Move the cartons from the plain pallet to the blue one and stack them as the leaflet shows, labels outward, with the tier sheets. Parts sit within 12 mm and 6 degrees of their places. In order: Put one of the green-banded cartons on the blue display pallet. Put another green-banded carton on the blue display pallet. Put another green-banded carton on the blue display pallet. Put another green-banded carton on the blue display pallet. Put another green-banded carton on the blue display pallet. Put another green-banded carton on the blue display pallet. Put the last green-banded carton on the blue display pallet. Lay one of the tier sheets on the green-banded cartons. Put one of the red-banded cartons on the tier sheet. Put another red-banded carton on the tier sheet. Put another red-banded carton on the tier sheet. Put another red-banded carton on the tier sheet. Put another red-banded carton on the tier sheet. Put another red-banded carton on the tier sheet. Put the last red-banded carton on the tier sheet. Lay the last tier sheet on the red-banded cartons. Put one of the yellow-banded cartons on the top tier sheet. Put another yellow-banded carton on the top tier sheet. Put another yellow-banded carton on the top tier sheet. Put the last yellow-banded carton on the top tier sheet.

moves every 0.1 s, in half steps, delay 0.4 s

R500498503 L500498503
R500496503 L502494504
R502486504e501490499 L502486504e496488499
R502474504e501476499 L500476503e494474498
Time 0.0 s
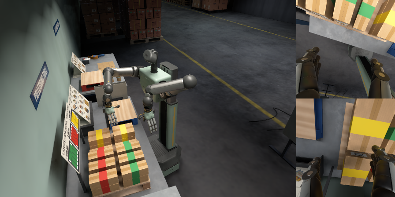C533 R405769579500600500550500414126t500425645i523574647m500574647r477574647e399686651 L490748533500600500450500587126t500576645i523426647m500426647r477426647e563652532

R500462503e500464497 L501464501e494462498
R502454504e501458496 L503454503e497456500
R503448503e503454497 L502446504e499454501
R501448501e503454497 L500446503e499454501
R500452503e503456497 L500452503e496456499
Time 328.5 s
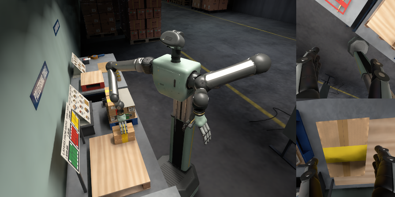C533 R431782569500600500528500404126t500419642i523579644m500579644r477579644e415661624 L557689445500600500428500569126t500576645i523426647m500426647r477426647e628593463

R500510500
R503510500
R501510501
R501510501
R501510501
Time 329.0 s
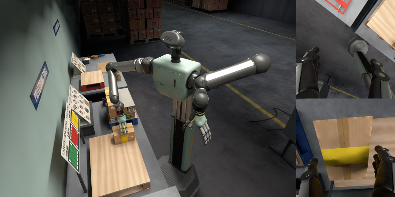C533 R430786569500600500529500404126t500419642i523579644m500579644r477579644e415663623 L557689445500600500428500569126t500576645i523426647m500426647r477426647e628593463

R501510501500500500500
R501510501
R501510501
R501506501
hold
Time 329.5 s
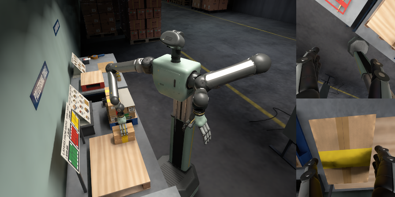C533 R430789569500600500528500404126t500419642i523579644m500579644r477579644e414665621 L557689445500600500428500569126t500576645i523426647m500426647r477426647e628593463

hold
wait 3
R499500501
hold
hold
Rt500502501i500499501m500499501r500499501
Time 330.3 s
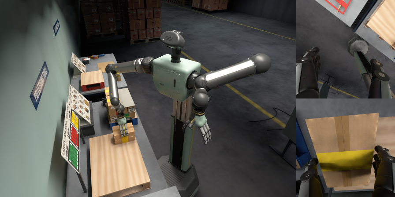C533 R430791569500600500528500404126t500419642i523579644m500579644r477579644e414665620 L557689445500600500428500569126t500576645i523426647m500426647r477426647e628593463

Rt500505503i500495503m500496503r500495503
Rt500509503i500492503m500492503r500491503
Rt500511502i500489502m500489502r500489502
R501498501t500510501i500489501m500493501r500489501
Rt500501500i500497500r500501500
Rt500498500i500500501m500499501r500499501
Rt500504503i500497502m500496502r500496502
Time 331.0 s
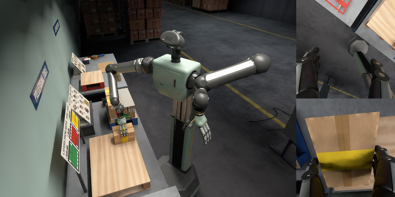C533 R430791569500600500528500404126t500424644i523574646m500574646r477574646e414665620 L557689445500600500428500569126t500576645i523426647m500426647r477426647e628593463

Rt500512505i500493503m500493503r500491503
Rm500495502r500493502
Rt500517506i500489501m500491501r500490501
Ri500489501m500491501r500490501
hold
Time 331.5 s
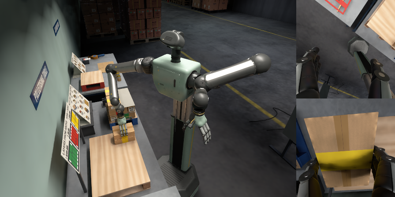C533 R430791569500600500528500404126t500425644i523570647m500570647r477569647e414665620 L557688445500600500428500569126t500576645i523426647m500426647r477426647e628593463

R501498501t500515505i500491502
R502476504
R502446507500498500500
R497418527500492500500
R498404554500484500500
R497402575500476500500
R495408587500472500500
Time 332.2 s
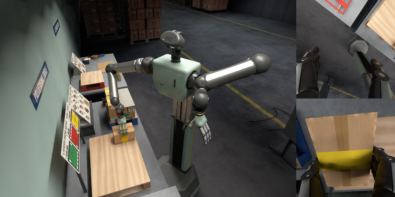C533 R430789569500600500529500404123t500426645i523567646m500567647r477567646e415665621 L557689445500600500428500569126t500576645i523426647m500426647r477426647e628593463

R494412591500472500500
R494410591500472500500e603474607
R495410590501472499500e611486595
R497416591501470499500e608476577 Le497498497
R497436599500468500500e604448560
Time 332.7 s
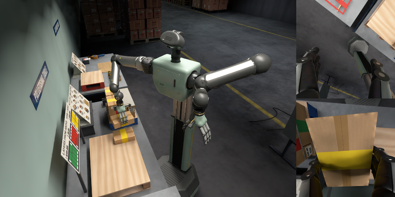C533 R429762587500600499547500412123t500426645i523567646m500568647r477567646e431650653 L557688445500600500428500569126t500576645i523426647m500426647r477426647e628593463

R497458618501464501500e605434548
R495478624501462501500e597434532
R496492625501460501500e589450523
R498496626501460501500e582466516
R498498626500460500500e570472511
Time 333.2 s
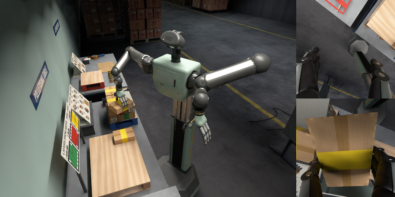C533 R428743610500600499567499426123t500426645i523567646m500568647r477567646e456643671 L557688445500600500428500569126t500576645i523426647m500426647r477426647e628593462

R499500625500460500500e554476505
R500498626501460501500e544476502
R502498627501460501500e531478498
R502498627501458501500e518482497
R500498626501458501500e505484497
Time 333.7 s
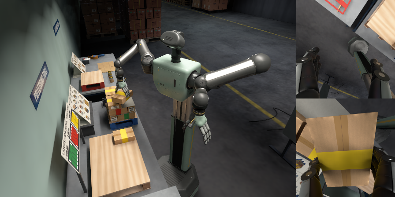C533 R426740647500600499591499459123t500426645i523567646m500568647r477567646e482629678 L557688445500600500428500569126t500576645i523426647m500426647r477426647e628593462

R502498625500460500500e493486496
R505508624500460500500e481496497
R504522619501462501500e472510499
R504546597501468501500
R504570571501476501500
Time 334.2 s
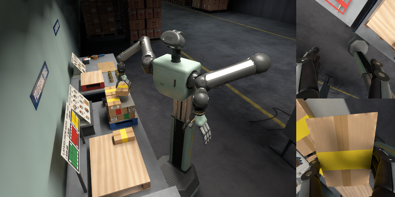C533 R426740682500600500600500496123t500426645i523567646m500568647r477567646e486625677 L557688445500600500428500569126t500576645i523426647m500426647r477426647e628593462

R501572544501484501500
R500556521503492500500e483550504
R502534507
hold
Rt500514505r500490503
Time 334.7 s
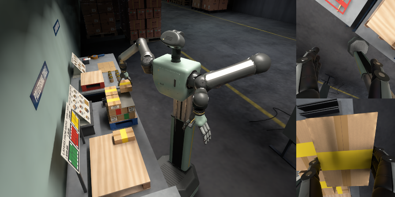C533 R427753708500600499597500526123t500426645i523567646m500568647r477567646e476633677 L557688445500600500428500569126t500576645i523426647m500426647r477426647e628593462

hold
R501498499
hold
hold
R503500497
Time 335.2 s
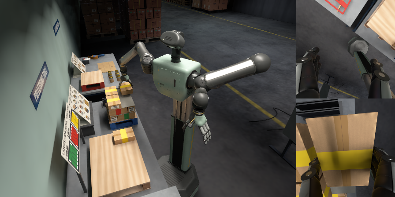C533 R427759710500600500596500528124t500426645i523567646m500568647r477567647e475638678 L557688445500600500428500569126t500576645i523426647m500426647r477426647e628593462

hold
R503498497
hold
hold
R494510498499498501500
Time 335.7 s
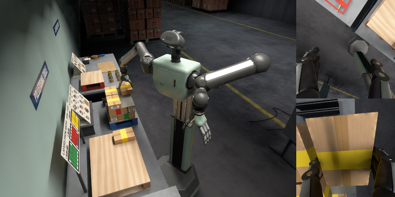C533 R427760710500600500596500528124t500426645i523567646m500568647r477567647e475638678 L557688445500600500428500569126t500576645i523426647m500426647r477426647e628593462

R488524495
R491528495
R497522497
R501510499
R501504499t500513504i500490502r500490502
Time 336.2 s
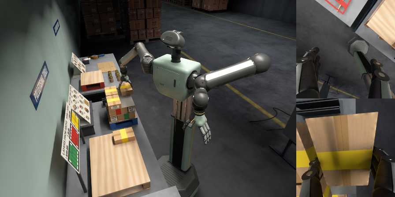C533 R426761710500600500596500528124t500426645i523567646m500568647r477567647e474639678 L557688445500600500428500569126t500576645i523426647m500426647r477426647e628593462

hold
hold
R500500500500500500500t500515505
hold
R500500500
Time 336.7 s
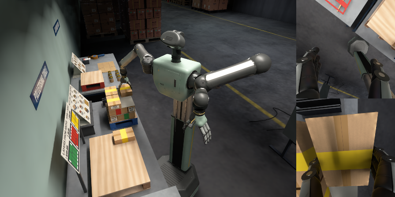C533 R425765709499600500596501528124t500426645i523567646m500567647r477567647e472642677 L557689445500600500428500569126t500576645i523426647m500426647r477426647e628593462

hold
R501498499
hold
hold
hold
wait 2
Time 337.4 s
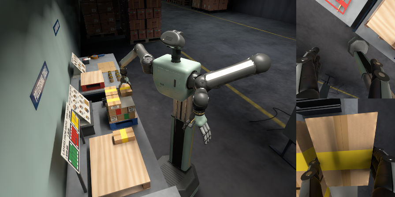C533 R425765709499600500596501528124t500425645i523567646m500567647r477567647e473642677 L557688445500600500428500569126t500576645i523426647m500426647r477426647e628593462

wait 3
Rt500508503i500495501m500496501r500495501
Rt500501500i500499500m500499500r500499500
Rt500499500i500501500m500501500r500501500
hold
Rt500500501i500501500m500501500r500501500
Rt500501500m500501500
Rt500497498i500504501m500503501r500503501
Rt500493495i500510498m500511497r500511497
Rt500491494i500511497m500509497r500511497
Rt500495497i500506497r500507497
Rt500499500r500502499
Rt500502502
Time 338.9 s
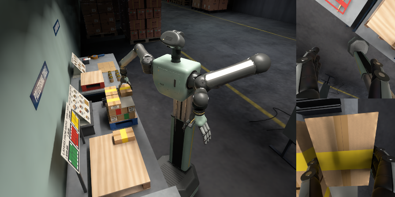C533 R425765709499600500596501528126t500422643i523572646m500572647r477571647e473642677 L557688445500600500428500569126t500576645i523426647m500426647r477426647e628593462

Rt500503502
hold
R501496499498500506500t500502501
R501490499494500516500
R503486500493500526500
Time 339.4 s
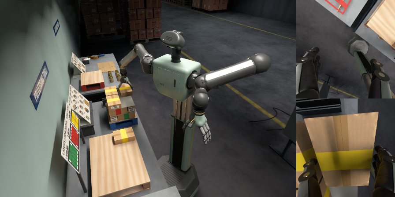C533 R425765709499600500596501528126t500417641i523580643m500579643r477580644e473642677 L557688445500600500428500569126t500576645i523426647m500426647r477426647e628593462

R504482501493500529500
R503482500493500523500
R496490496497500513500
R487498494
R475500492
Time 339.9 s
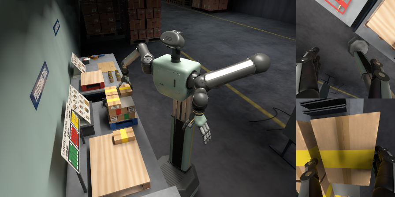C533 R425763709483598495594517528126t500419642i523580643m500579643r477580644e484641680 L557688445500600500428500569126t500576645i523426647m500426647r477426647e628593462

R471498490
R473498492
R481498494
R490498496
R496498496
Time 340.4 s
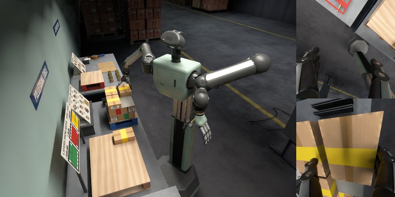C533 R420762708478597494593523528126t500419642i523580643m500580643r477580644e485642680 L557688445500600500428500569126t500576645i523426647m500426647r477426647e628593462

hold
Ri500499501
hold
hold
Ri500498501
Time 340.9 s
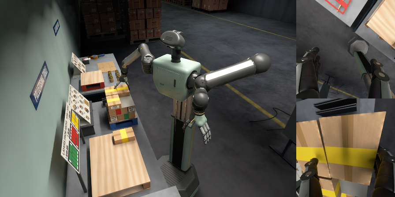C533 R417762707478597494593523528126t500419642i523581643m500580643r477580644e483642680 L557688445500600500428500569126t500576645i523426647m500426647r477426647e628593462

hold
hold
Ri500498501
Ri500497501
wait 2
R508468499
R515438492500496500500e530458500
R517432459500486497500i500499501
R517442421500474497500i500501500
R515466393501464496500
R512490375502458494500
R511502370502458494500e487478494
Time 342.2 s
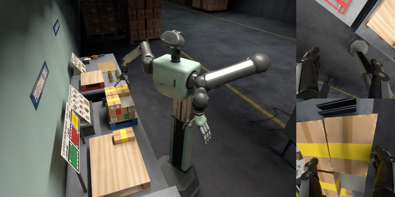C533 R419752704479597493592522532126t500419642i523578644m500580643r477580644e487634679 L557688445500600500428500569126t500576645i523426647m500426647r477426647e628593463

R509504369502458494500e480488496
R510504375502458494500e470490495
R511504370501458496500e458496493
R512502372504458496500e451502492
R512502372504458496500
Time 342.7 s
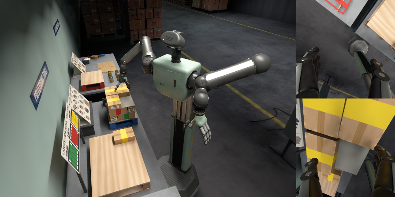C533 R422748671487599490575517564126t500419642i523579644m500580643r477580644e486625677 L557688445500600500428500569126t500576645i523426647m500426647r477426647e628593462

R512502369504458496500
R511502370504458498500
R512504372504458498500e415534478
R512512375505460497500e402550469
R510534380504462498500
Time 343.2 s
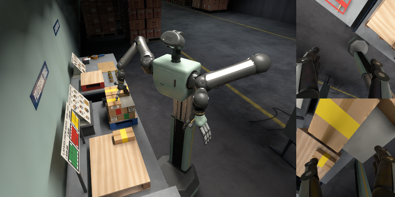C533 R425749640494599490549512587126t500419642i523579644m500580643r477580644e476624675 L557688445500600500428500569126t500576645i523426647m500426647r477426647e628593462

R511558392504464498500
R510574402506468500500
R511586406504470501500
R512588411503472500500
R512588411503470500500
